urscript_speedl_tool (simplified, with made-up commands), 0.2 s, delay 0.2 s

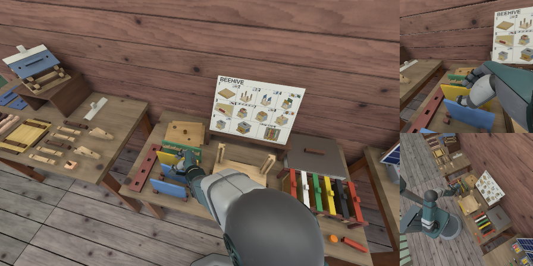R -103 661 354, -68 69 26, 35 0 94, 29, tips 15 24 124, 21 69 125, 4 69 125. Base. Head 70 53. Camera 873, 0 79 61, 100 0 0

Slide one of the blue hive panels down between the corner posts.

speedl(in_tool([-0.080, -0.006, 0.116, 0.02, 0.07, -0.04]), a=5)
rq_move(177)
set_thumb([0.000, 0.000, 0.000])
set_index([0.000, 0.000, 0.000])
set_middle([0.000, 0.000, 0.000])
set_base([0.000, 0.000, 0.00])
set_head([0.00, 0.00])
